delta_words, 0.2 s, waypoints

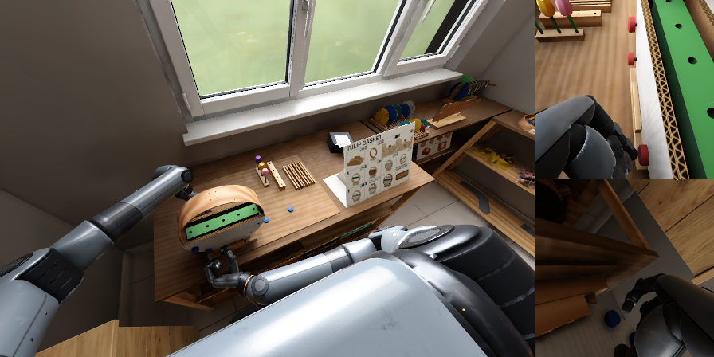R -178 637 186, -54 -11 83, -75 50 -43, 25, tips 17 21 107, 27 81 115, 6 44 75, -13 40 66. L -256 655 316, -5 79 -61, -67 -48 -57, 0, tips 24 -43 81, 23 -47 124, 6 -44 75, -13 -40 67. Base. Head -22 51. Camera 743, 0 77 63, 100 0 0

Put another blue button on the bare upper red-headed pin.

R right 27 up 1 near 7 tipaway 8 ccw 5 tipright 4 close 4t500500500i499491495m500500500r500500500 L right 0 tipaway 0t501500500i500499500m500500500r500500500 B500500500 E500500
